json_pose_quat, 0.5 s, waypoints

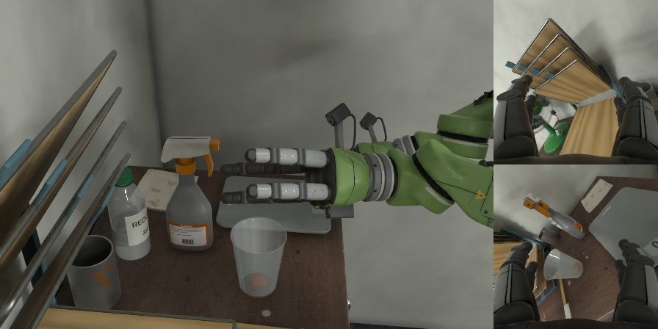R 434 -110 138, 90 1 -43, -33 -64 -70, 126, tips 18 -74 147, 18 74 147, -18 74 147, -18 -74 147. L 526 133 310, 95 29 11, 30 -73 -61, 126, tips 18 74 147, 18 -74 147, -18 -74 147, -18 74 147. Camera 468 644 659, 9 -84 -54, -99 -10 0
{"right": {"position": [0.434, -0.110, 0.138], "rotation": [0.230, -0.768, 0.356, -0.481], "gripper": 0.126, "thumb": [0.018, -0.074, 0.147], "index": [0.018, 0.074, 0.147], "middle": [-0.018, 0.074, 0.147], "ring": [-0.018, -0.074, 0.147]}, "left": {"position": [0.526, 0.133, 0.310], "rotation": [0.345, -0.655, 0.121, -0.662], "gripper": 0.126, "thumb": [0.018, 0.074, 0.147], "index": [0.018, -0.074, 0.147], "middle": [-0.018, -0.074, 0.147], "ring": [-0.018, 0.074, 0.147]}}

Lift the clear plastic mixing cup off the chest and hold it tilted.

{"right": {"position": [0.436, -0.076, 0.114], "rotation": [0.230, -0.823, 0.060, -0.516]}, "left": {"position": [0.479, 0.086, 0.281], "rotation": [0.285, -0.519, 0.264, -0.762]}}
